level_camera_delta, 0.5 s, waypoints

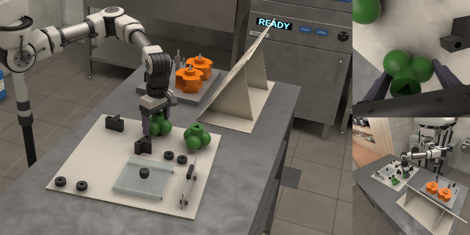R -25 843 1335, 0 100 0, -66 -1 -75, 81. Base. Camera 1760, 3 52 86, 100 -5 0

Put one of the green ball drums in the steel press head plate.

R505443537500488500490 B500500500
